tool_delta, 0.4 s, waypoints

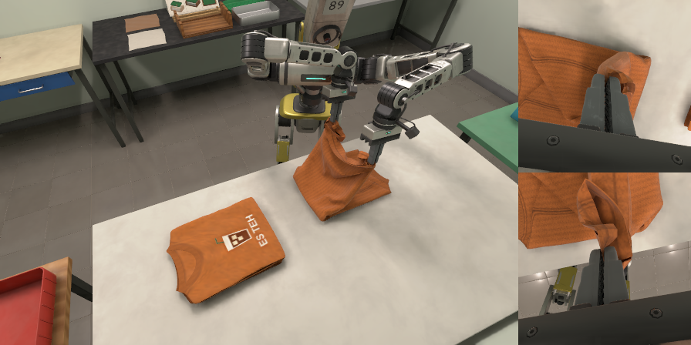R 247 660 782, -5 97 -24, -91 -14 -39, 2. L 334 661 580, -4 97 -24, -91 -14 -39, 3. Base. Camera 912, -3 78 63, 100 4 0

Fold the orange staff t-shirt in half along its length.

R492518501498499508498 L492540504498499508497 B500500541
